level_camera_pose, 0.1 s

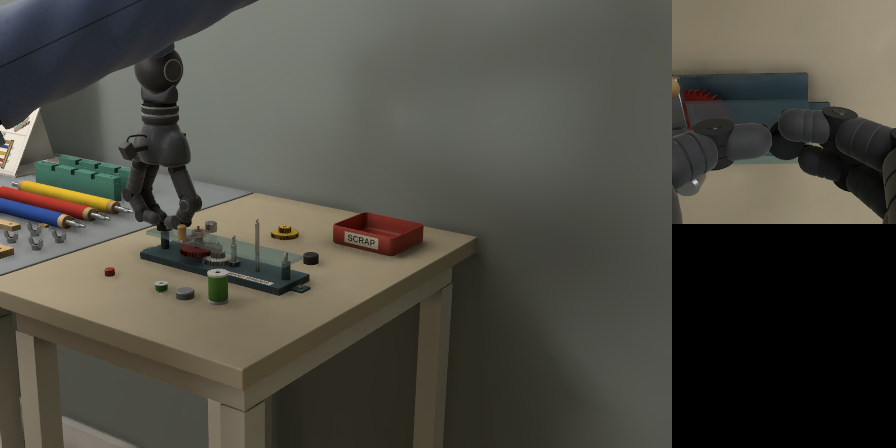R -279 454 1478, 0 100 0, -79 0 62, 11, tips 0 -20 157, 15 6 153, -15 21 161. Base. Camera 506, 1 29 96, 100 -2 0
R430614619500600500421500562011t500500500i500500500m500500500 B500500500

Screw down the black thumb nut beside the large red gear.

R430611620500600500421500562016t500499500i500504501m500503500
